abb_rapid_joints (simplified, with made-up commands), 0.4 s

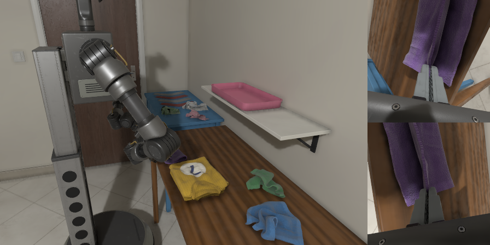R joints 34 27 -124 107 68 -52 -40, 370 -102 42, 71 30 -64, 67 3 75, 3. L joints 25 27 -115 107 80 -53 -55, 359 128 42, 74 -16 -65, -67 -4 -75, 3. Torso joints 859. Base. Camera 27 -1169 699, 35 86 -38, 93 -37 1
T_ROB_R: MoveAbsJ [34.2,27.3,-124.0,106.8,67.9,-52.0,-40.1], v10, fine, tool0;
T_ROB_R: g_MoveTo 2.6;
T_ROB_L: MoveAbsJ [24.5,27.0,-114.8,107.4,80.4,-52.7,-55.4], v10, fine, tool0;
T_ROB_L: g_MoveTo 2.7;
Set_torso [859.1];
Set_base [0.0,0.0,0.0];

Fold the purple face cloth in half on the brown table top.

T_ROB_R: MoveAbsJ [29.6,27.2,-120.9,105.9,71.1,-48.6,-45.6], v50, fine, tool0;
T_ROB_R: g_MoveTo 3.4;
T_ROB_L: MoveAbsJ [20.4,26.6,-111.7,106.4,81.3,-48.4,-59.0], v50, fine, tool0;
T_ROB_L: g_MoveTo 3.4;
